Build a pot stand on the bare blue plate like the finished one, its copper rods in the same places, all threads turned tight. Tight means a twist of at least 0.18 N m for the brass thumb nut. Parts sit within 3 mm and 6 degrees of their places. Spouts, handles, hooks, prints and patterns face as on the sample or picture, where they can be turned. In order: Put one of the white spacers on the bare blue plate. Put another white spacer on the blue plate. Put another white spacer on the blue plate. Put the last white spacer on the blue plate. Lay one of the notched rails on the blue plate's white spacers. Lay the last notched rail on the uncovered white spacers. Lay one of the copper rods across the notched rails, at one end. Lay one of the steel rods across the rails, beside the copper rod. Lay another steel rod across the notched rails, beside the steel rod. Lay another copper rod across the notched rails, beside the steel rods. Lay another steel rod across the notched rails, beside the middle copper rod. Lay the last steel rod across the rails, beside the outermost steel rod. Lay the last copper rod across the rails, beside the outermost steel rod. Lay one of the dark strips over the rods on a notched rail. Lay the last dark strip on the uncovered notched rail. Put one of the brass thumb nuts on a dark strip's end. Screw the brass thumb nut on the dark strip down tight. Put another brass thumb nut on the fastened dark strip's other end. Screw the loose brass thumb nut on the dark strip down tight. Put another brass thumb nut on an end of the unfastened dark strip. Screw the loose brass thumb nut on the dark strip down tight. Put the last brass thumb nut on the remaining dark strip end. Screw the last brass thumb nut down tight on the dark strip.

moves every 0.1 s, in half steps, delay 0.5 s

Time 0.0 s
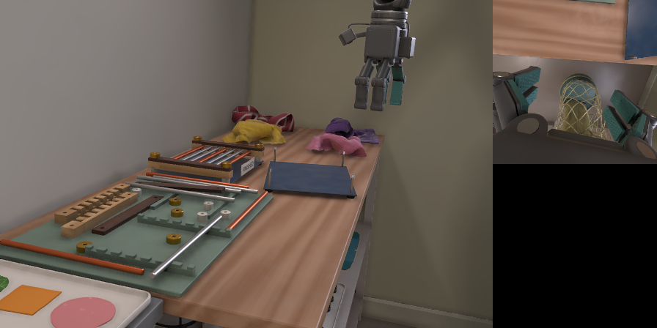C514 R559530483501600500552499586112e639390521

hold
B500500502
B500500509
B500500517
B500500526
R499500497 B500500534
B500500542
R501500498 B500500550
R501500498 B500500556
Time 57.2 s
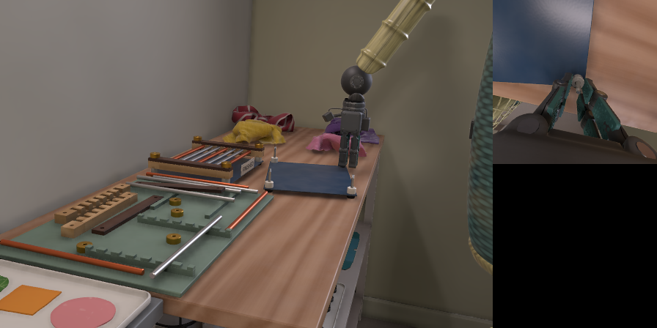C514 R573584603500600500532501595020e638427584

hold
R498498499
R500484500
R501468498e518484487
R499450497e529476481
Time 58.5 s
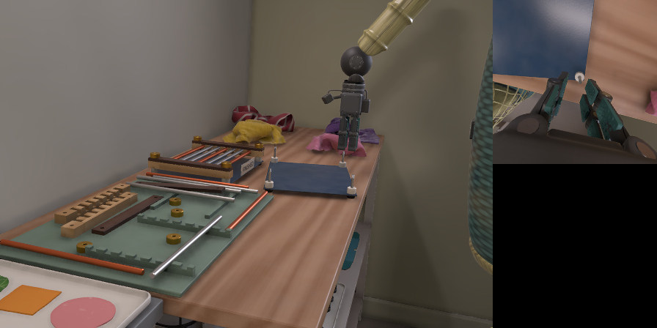C514 R568568600500600500528500596032e644419578

R399500434499470502500e419512495
R399500434499470502500e419512493
R399500434499470502500e418516491
R399500434499470502500e419518489
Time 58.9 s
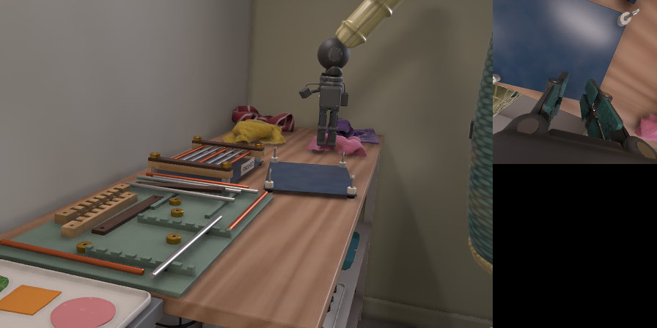C514 R548566586501600501507499600032e628419576

R399500434499470502500e418520484
R399500434499470502500e419522483
R399500434499470502500e420524481
R399500434499470502500e420526479
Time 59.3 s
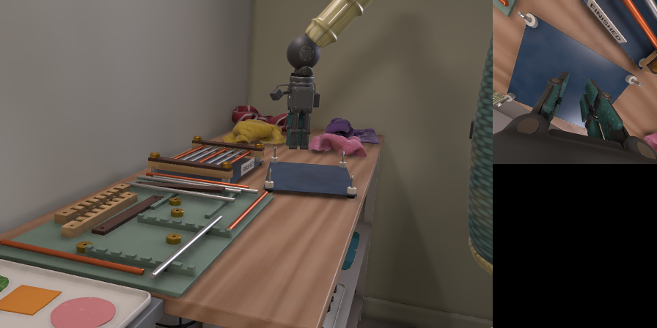C514 R526566572501600501484499599032e609421574

R399500434499470502500e421528477
R399500434499470502500e422530473
R399500434499470502500e423534471
R399500434499472502500e424536469
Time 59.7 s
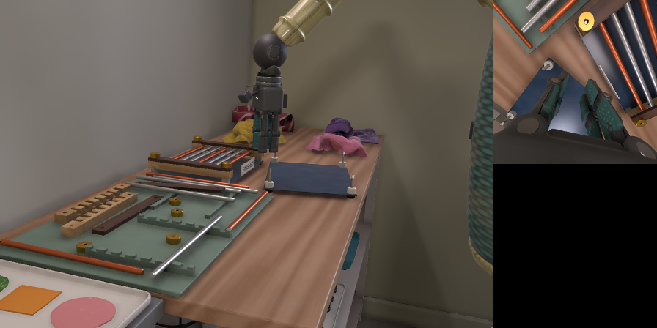C514 R504566557500600501462500592032e591426570

R400500437500472500500e425538466
R400500437500470500500e426540464
R400500435499470502500e427542460
R399500434499470502500e429544456
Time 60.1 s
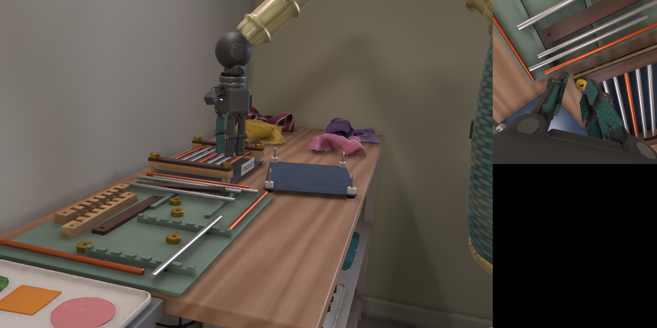C514 R482566542500600500442500581032e573432563

R400500435501470503500e430546453
R400500437501470503500e432548449
R400502437499470502500e431554444
R402506438499472502500e433558441
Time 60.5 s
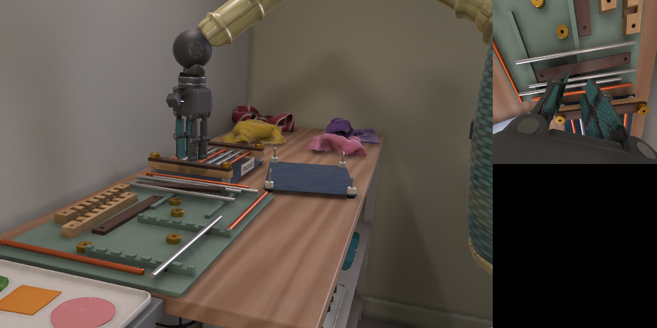C514 R460566528501600500425501566032e556441555

R409510440501474503500e440560443
R429520454501478503500e450556451
R452528469501486503500
R473526486499492502500
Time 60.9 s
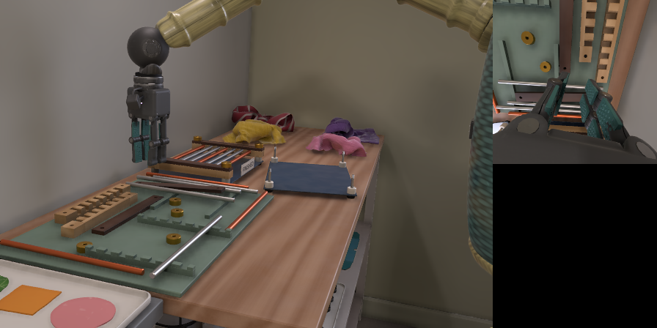C514 R438566513501600500412501547032e540453543

R491520496
R497510501
R500504500
R500502500
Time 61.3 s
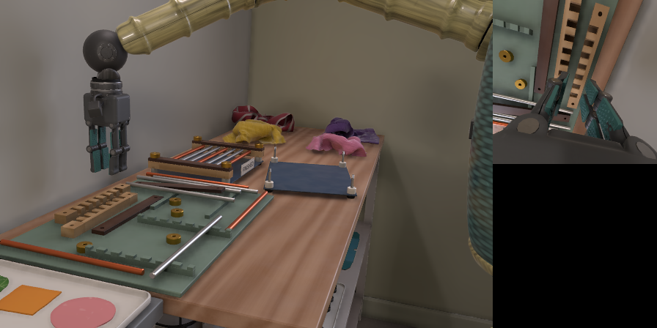C514 R422570503501600500405501533032e529465532

hold
hold
hold
hold
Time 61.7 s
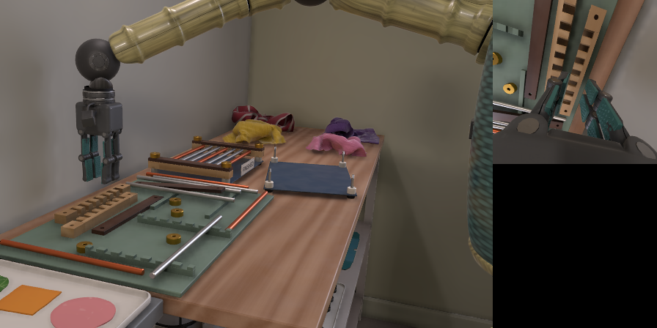C514 R421573502500600500405500531032e528468531

hold
R500514500
R500528500
R500540500
R498542499
R500534500
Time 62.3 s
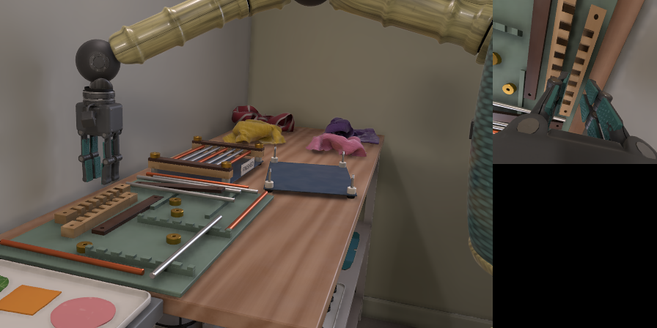C514 R421573502500600500405500531032e528468531

R500524500
R500512500
R500506500
hold
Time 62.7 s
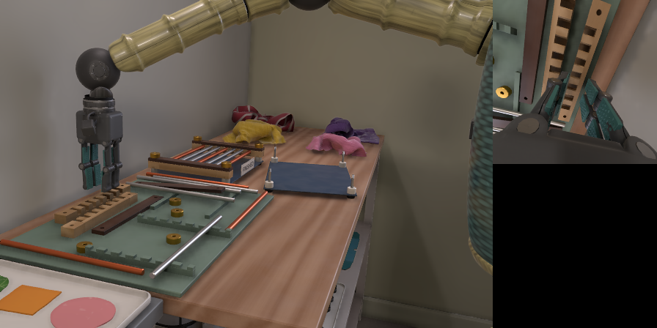C514 R421580502500600500405500531032e526472530

hold
hold
R501500498502500501484
hold
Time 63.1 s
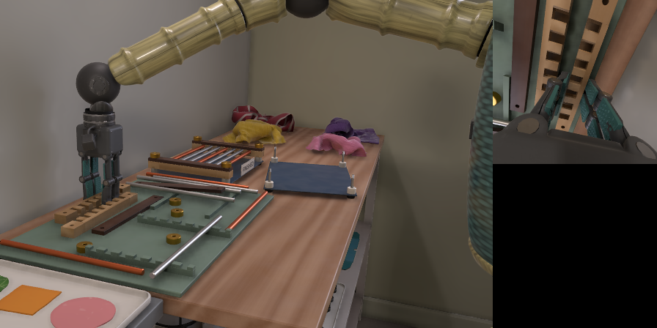C514 R421584502500600500405500531032e525474530

R500498500500500500500
hold
R500488500
R501468498e506486507
R503444499
